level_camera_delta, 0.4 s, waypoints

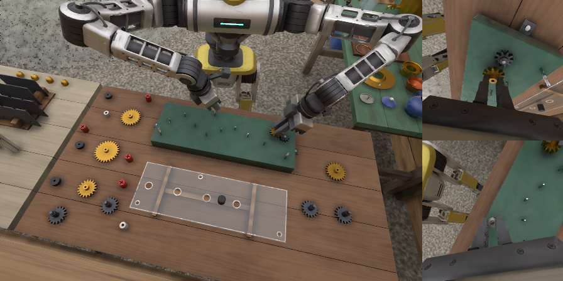R 30 613 511, 38 91 20, 47 0 -88, 16. L 245 638 430, -42 91 3, -6 1 -100, 15. Base. Camera 1559, 2 86 51, 100 -2 0

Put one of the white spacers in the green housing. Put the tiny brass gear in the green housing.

R500535500500501501484 L500516500500499499485 B499500500
